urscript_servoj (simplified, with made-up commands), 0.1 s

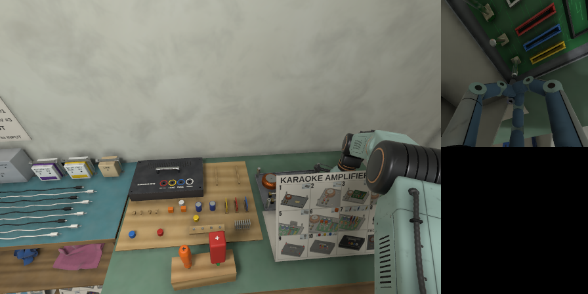R joints 23 59 62 1 56 33, 574 -256 47, -6 -1 -100, 56 -83 -3, 0, tips 0 -4 131, 9 -1 131, 2 7 130. Torso joints 301. Base. Camera 56 209 762, 75 -1 -66, -2 -100 0
servoj([0.3969, 1.0372, 1.0738, 0.0140, 0.9857, 0.5694])
rq_move(255)
set_thumb([0.000, -0.004, 0.131])
set_index([0.009, -0.001, 0.131])
set_middle([0.002, 0.007, 0.130])
set_torso([0.301])
set_base([0.000, 0.000, 0.0000])

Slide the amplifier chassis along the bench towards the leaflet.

servoj([0.3996, 1.0417, 1.0642, 0.0147, 0.9922, 0.5677])
rq_move(203)
set_thumb([0.000, 0.017, 0.112])
set_index([-0.022, -0.013, 0.099])
set_middle([0.022, -0.013, 0.100])
set_base([0.000, 0.000, -0.0003])
